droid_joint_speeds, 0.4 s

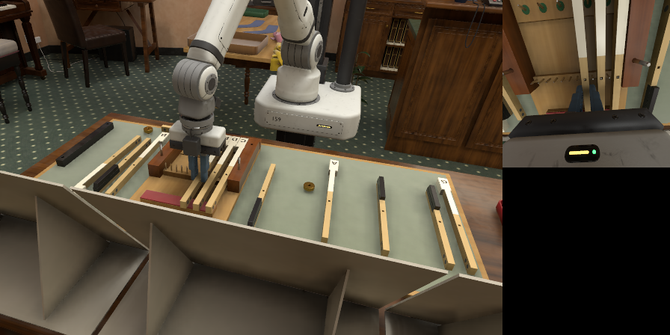R joints 14 38 97 0 45 -15, 606 -138 61, 0 0 -100, -1 100 0, 12. Torso joints 513. Base. Camera 1230 125 529, -81 -19 -55, -25 97 4

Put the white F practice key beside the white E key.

[0.00, -0.02, 0.00, 0.00, 0.03, 0.00, 0.75, 0.000, 0.000, 0.000, 0.000]
